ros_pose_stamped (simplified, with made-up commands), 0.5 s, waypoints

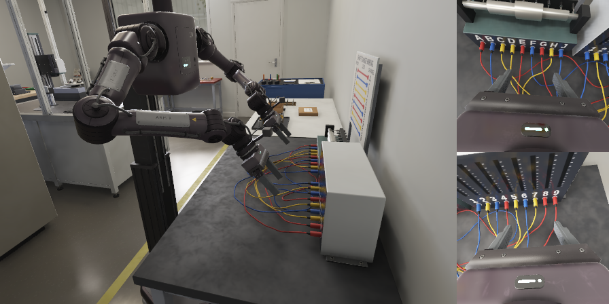R 498 -254 146, 64 0 -76, 0 -100 0, 88. L 498 157 145, 65 0 -76, 0 -100 0, 87. Base. Camera 574 -964 551, -28 88 -39, 96 28 -5
right_pose: {position: {x: 0.4985, y: -0.2537, z: 0.1459}, orientation: {x: -0.939, y: -0.001, z: -0.343, w: 0.002}}
right_gripper: {position: 0.0883}
left_pose: {position: {x: 0.4976, y: 0.1573, z: 0.1455}, orientation: {x: 0.939, y: 0.001, z: 0.345, w: 0.000}}
left_gripper: {position: 0.0869}
base: {forward: 0.0000, left: 0.0000, turn_left: 0.000}

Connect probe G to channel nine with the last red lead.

right_pose: {position: {x: 0.4935, y: -0.2386, z: 0.1467}, orientation: {x: -0.933, y: -0.001, z: -0.359, w: 0.002}}
right_gripper: {position: 0.1099}
left_pose: {position: {x: 0.4919, y: 0.1634, z: 0.1465}, orientation: {x: 0.933, y: 0.002, z: 0.360, w: 0.001}}
left_gripper: {position: 0.1100}
base: {forward: 0.0001, left: 0.0000, turn_left: 0.000}
